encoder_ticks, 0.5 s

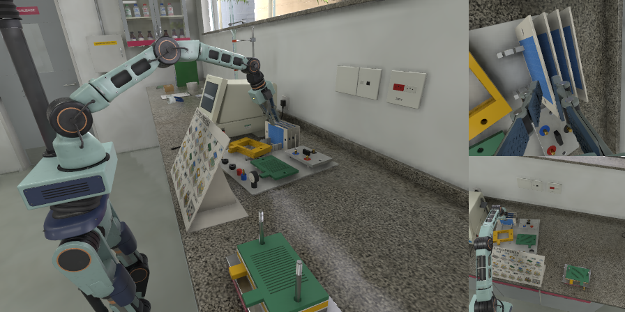R joints -20 60 -11 49 10 46 -88, 797 193 151, 43 7 -90, 89 14 43, 19. Torso joints 450. Base. Camera 268 -865 498, 27 87 -41, 95 -32 -7
1825,2726,1918,2606,2161,2575,1045,19,450,0,0,2048

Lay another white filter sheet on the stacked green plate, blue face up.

1831,2781,1922,2551,2159,2575,1053,19,450,0,0,2048
